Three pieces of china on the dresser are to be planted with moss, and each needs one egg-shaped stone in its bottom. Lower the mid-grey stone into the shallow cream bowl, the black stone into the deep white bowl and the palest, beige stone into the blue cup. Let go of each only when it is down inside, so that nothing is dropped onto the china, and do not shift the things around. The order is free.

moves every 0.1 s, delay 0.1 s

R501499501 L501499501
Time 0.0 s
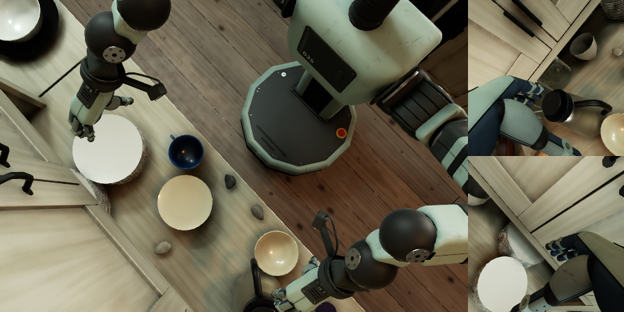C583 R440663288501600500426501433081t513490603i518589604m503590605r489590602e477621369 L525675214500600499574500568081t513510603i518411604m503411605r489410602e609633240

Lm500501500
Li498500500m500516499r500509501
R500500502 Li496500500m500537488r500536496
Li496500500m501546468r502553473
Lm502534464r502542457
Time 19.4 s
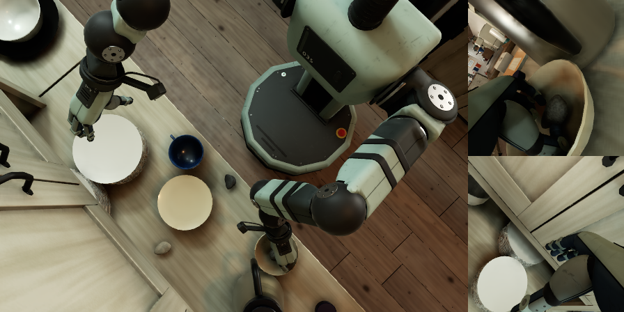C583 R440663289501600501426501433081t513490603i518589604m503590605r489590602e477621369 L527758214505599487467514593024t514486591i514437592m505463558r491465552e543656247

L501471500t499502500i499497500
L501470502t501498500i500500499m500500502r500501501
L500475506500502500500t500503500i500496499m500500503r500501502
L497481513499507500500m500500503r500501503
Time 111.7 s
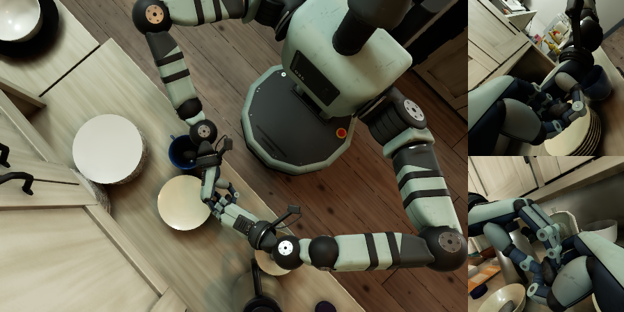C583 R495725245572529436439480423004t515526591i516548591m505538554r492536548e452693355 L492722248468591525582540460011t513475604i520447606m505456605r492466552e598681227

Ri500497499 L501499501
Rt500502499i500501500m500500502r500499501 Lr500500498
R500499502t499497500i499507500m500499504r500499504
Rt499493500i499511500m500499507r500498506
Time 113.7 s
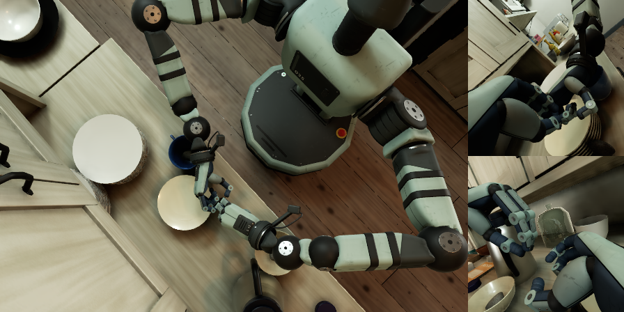C583 R490732249572529436439481423016t514520590i514560592m505537564r492534555e450696358 L492721248468591525582540459001t513468603i519452605m505458604r492464547e598681227

Lt500498501i500503500
Rm501499499
Lt500496500i500504500
Re498507503 Lt500496500i500504500
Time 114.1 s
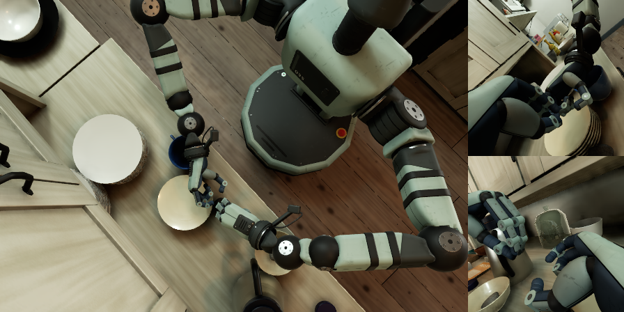C583 R487731251572529437440480423016t514519591i514560592m505537562r492534555e450696362 L492722248468591525582540460000t513467604i520455605m505458605r492466555e598681227

Re496517507
Re496522508 Lt500496498i499501499m500503499r500500499
Re497523507 Lt501491497i499503499m500505498r500500498
R501499501e497523508 Lt501489496i499504498m500505497r500500497
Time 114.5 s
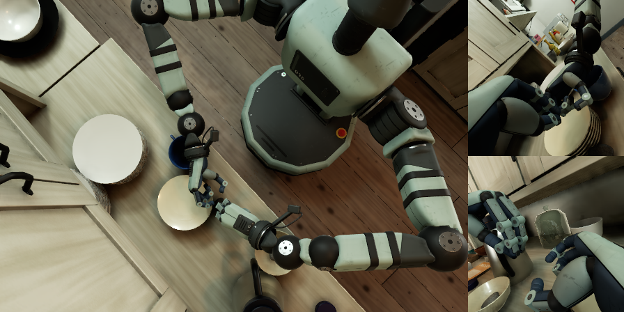C583 R487731251572529436439480423016t514519591i514560592m506536562r492534555e448704365 L492722248468591525582540459000t513465604i520457605m505459605r492466555e598681227

Re498524506 Lt500497499i500501500m500502499
Re499524505 Lr500500498e497501500
R501500501501500502500t500497500i500503500e500518504 L503498499t500499500i499500500m499500500
R501501500502499507500t499493500i499506500 L510493493t500505500i500494500m500493500r500500501
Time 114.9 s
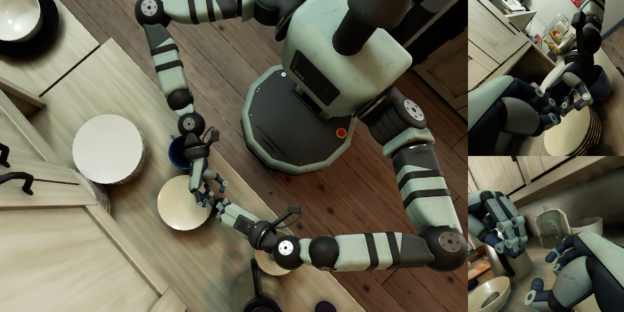C583 R487731251571530437440480423017t514519591i514561592m506536562r492534555e448713368 L492721248468591525582540459000t513465604i520456605m505459605r492466552e599681227

R502502500504498512500t498491500i499508500 L517490487t499514501i502487501m501485501r500500503
R502502499506498515500 L523488483t499517500i501483500m500482500r500500503
R502504500507498517500t500497500 L527488481500498499500t500513500i500488500m500486500r500500502
R502505500506498517500 L528489481499494496500t500507500
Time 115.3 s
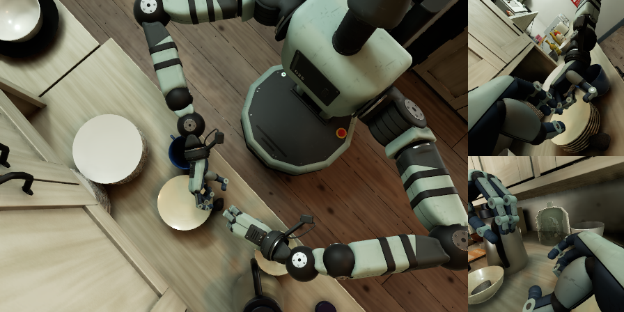C583 R487733251565549442447475419029t512510591i513568592m506536562r492534555e448707366 L501717240468591525583540461027t512480604i521441605m505441605r492466555e607682228

R502504500506497516500 L528490482498491494500
R502504500507498516500 L527491484498490494500
R502504499507498517500 L526492485498491494500
R503504499506498517500 L522494487498492495500
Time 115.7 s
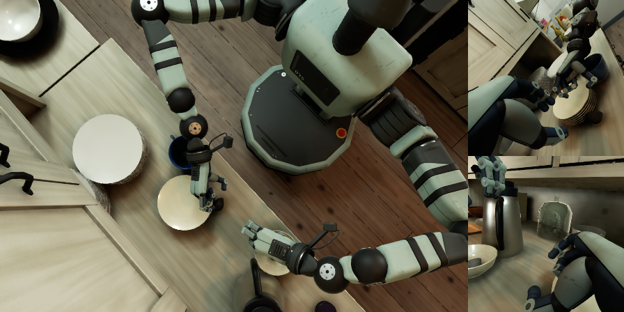C583 R487736251554567448455471416030t513510591i513568592m506536562r492534555e449701363 L512714233472594519590533471032t513483605i520439605m506438605r492466555e615681231

R502505500506498517500 L518495489498493496500
R502505500507498516500e506486486 L514496492499495496500
R503505499507497516500 L510496495499497497500
R503505499506497516500
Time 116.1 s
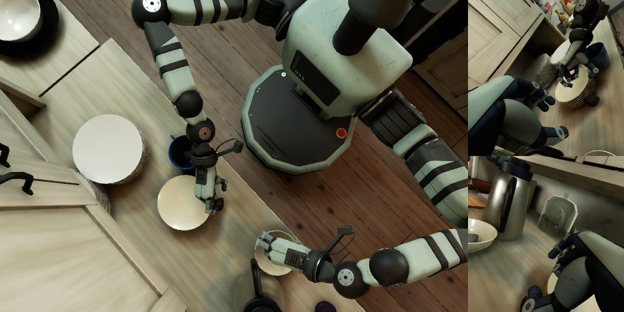C583 R488739250535584459467470411030t513510591i513568592m506536562r492534555e452692356 L520712228476596515594526479032t512483605i520439605m506438605r492466555e621681233

R502505500506498517500
R502505500507498517500
R502505500507498517500
R502505500506498517500
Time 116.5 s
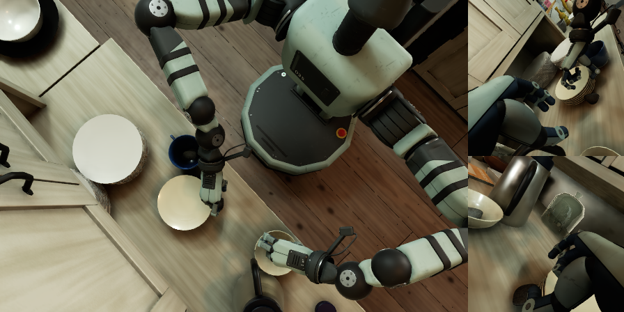C583 R488742250516593467476472407030t513510591i513568592m506536562r492534555e455686351 L520712227477596514594526479032t512483605i520439605m506438605r492466555e621680233

R502506500506498516500
R503506500506498516500
R503506500506498517500
R503506500507498517500
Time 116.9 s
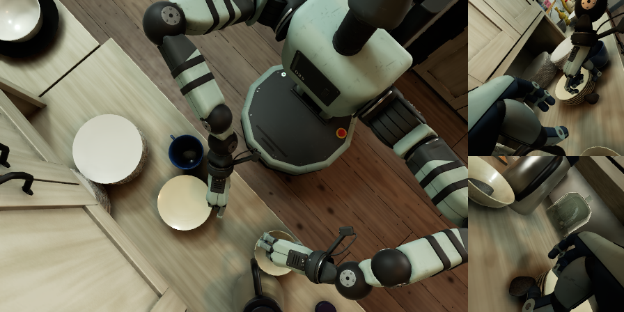C583 R488744250494597476486475404030t513510591i513568592m506536562r492534555e462679343 L520712228477596514594526479032t512483605i520439605m506438605r492466555e621680233

R502506500507498517500
R502506500506498516500
R502506500506498516500e520495479
R502507500507498517500
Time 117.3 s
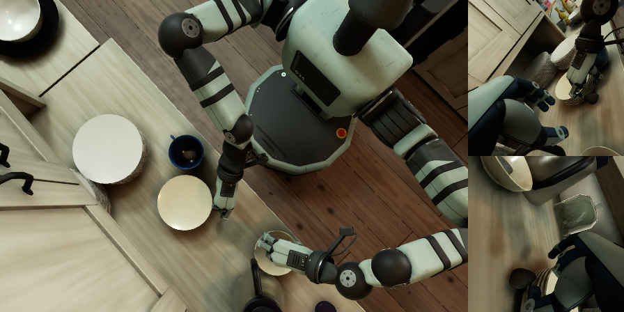C583 R488747249470594485494483402030t513510591i513568592m506536562r492534555e471674334 L520712227477596514594526479032t512483605i520439605m506438605r492466555e621680233

R502507500507497517500
R502507500506497517500
R501507500506498516500
R500506500506498515500
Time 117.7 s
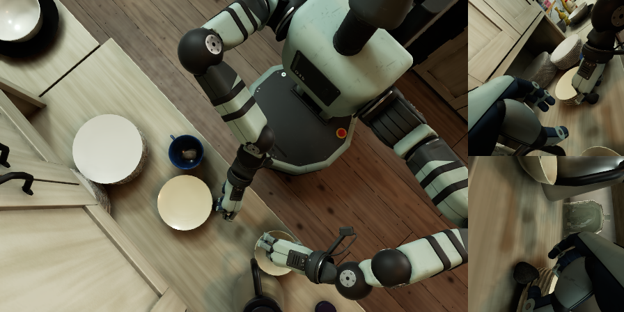C583 R489751249446584494501493400030t513510591i513568592m506536562r492534555e484672323 L520712227477596514594526479032t512483605i520439605m506438605r492466555e621680233

R500506500505498513500
R500504500503499510500
R500503501502499507500
hold
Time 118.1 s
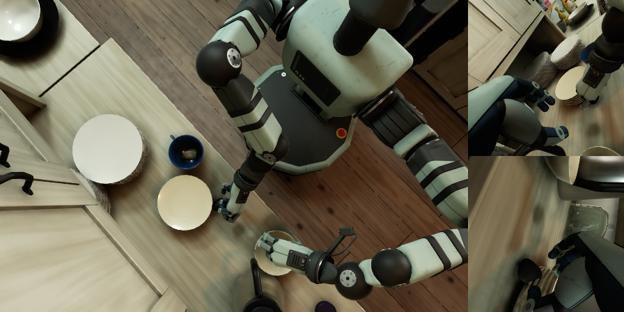C583 R488752249434575497504499400030t513510591i513568592m506536562r492534555e490672318 L520712227477596514594526479032t512483605i520439605m506438605r492466555e621680233

hold
R496499501495499502500t500501500i500499500
R493499502491497503500t500503500
R493500503490497503500i500497499m500500499r500500499
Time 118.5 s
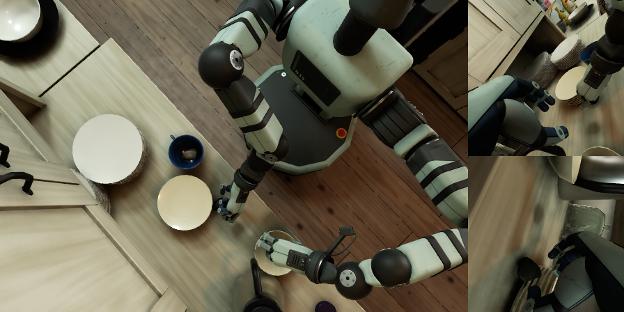C583 R486752248431572491507494400028t513511591i513568592m506536562r492534555e490673318 L520712227477596514594526479032t512483605i520439605m506438605r492466555e621680233

R495501502491498503500i500499500m499500500r500501500
R497507501495499502500i500499500r500500501
R498512501498499501500t501503499i501497499m500500499r500500499
R498512499t501500500i500499500m501500500r500499500
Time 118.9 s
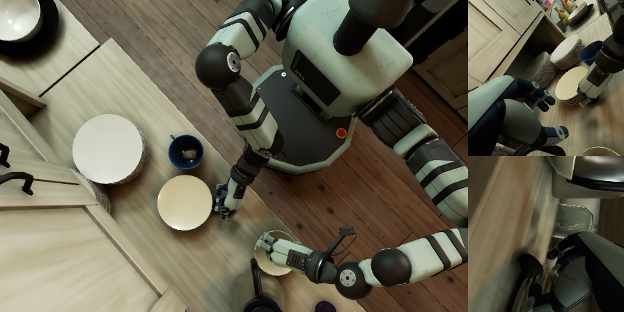C583 R485754248429569484509486401025t513513591i513566591m505536562r492534556e490674318 L520712228477596514594526479032t512483605i520439605m506438605r492466555e621680233

R499508496500499499500t500502500i500497500m500500499r500500499e494510498
R499505493500498498500t500499500i500500501m500500501r500500501e493507500
R499502491500498498500e494504501
R500500491500497498500
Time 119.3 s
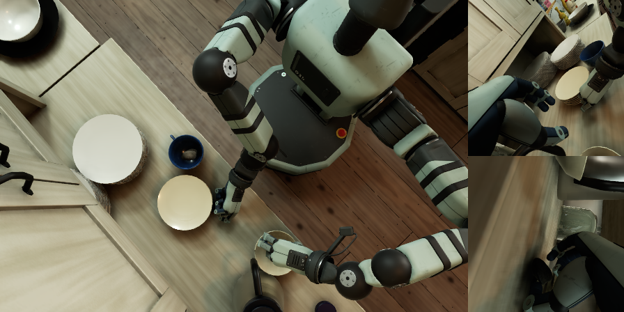C583 R484758245431570482511485402023t513514590i513564591m505536562r492534555e488677317 L520712227477596514594526479032t512483605i520439605m506438605r492466555e621680233

R502500491500496497500
R503500490500495496500
R504499490501494495500
R504499490501494495500
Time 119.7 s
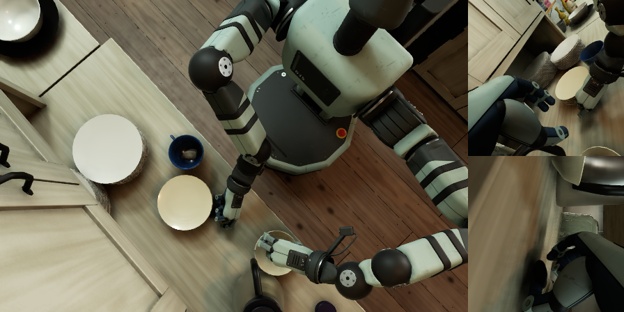C583 R485759240436574478517486403024t513514590i514565592m505536562r492534556e485678318 L520712227477596514594526479032t512483605i520439605m506438605r492466555e621680233

R505498489500494495500
R508498488500494496500
R510499488501494496500
R512500489501494496500
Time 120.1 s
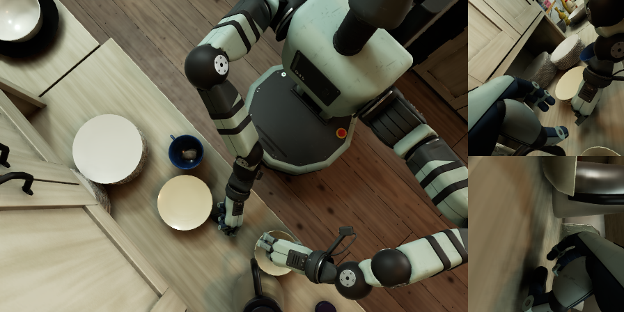C583 R488758235442578474524486404024t513514590i514565592m505536562r492534556e484678319 L520712228477596514594526479032t512483605i520439605m506438605r492466555e621680233

R512500489501494496500
R511499489501495496500
R509497489501495496500t500498500i500502500
R507492493i499503500e498502501
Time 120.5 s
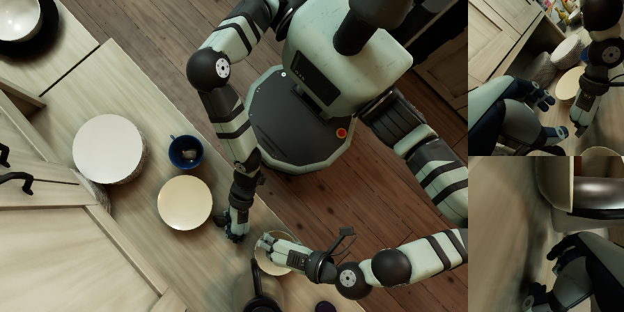C583 R494758229450582471532486406025t513513590i514565592m505536562r492534556e484679317 L520712227477596514594526479032t512483605i520439605m506438605r492466555e621680233

R503486498500499499500
R500483503500500499500
R499484505501501498500
R499490506503503494500
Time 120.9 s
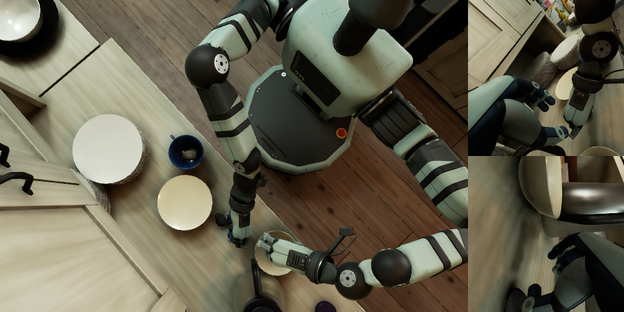C583 R494753229452583471532486406028t513512590i513567592m505536562r492534556e484677320 L520712228477596514594526479032t512483605i520439605m506438605r492466555e621680233

R498494506505505489500
R496498507507506486500
R497500508508506485500
R496500509508507485500
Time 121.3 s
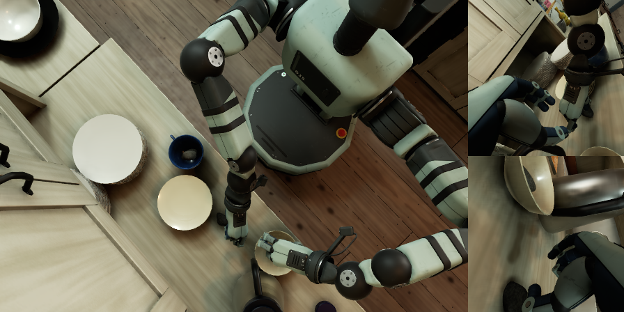C583 R494752232467593483521490403028t513512590i513567592m505536562r492534556e481676322 L520712227477596514594526479032t512483605i520439605m506438605r492466555e621680233

R497500509508507485500
R497501509507506486500
R497502509506505487500
R497501507505504490500
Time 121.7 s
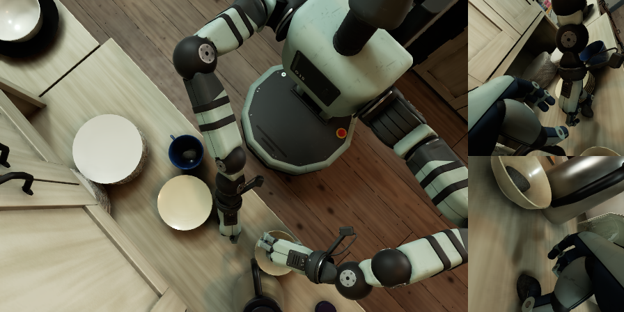C583 R493753235485599495512497401028t513512590i513567592m505536562r492534556e478678324 L520712227477596514594526479032t512483605i520439605m506438605r492466555e621680233

R498500505504503493500
hold
hold
R500499502
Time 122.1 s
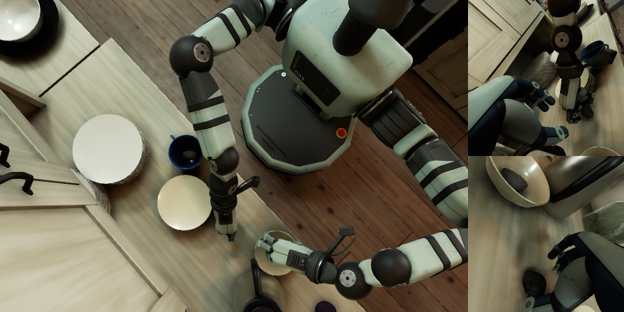C583 R493753237493600500508500400028t513512590i513567592m505536562r492534556e476679325 L520712227477596514594526479032t512483605i520439605m506438605r492466555e621680233

hold
R499499502500501500500
R498500502500506501500
R497501502500511502500
R496502502500514502500
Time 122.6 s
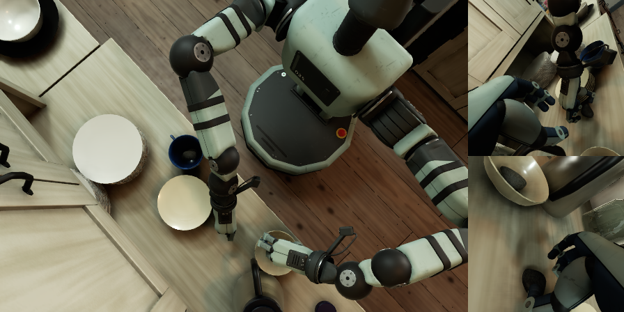C583 R492753237492600500502500400028t513512590i513567592m505536562r492534556e477678324 L520712228477596514594526479032t512483605i520439605m506438605r492466555e621680233

R495501502500516502500e507503493
R494501503500517502500
R494502503500517503500
R495502502500515503500
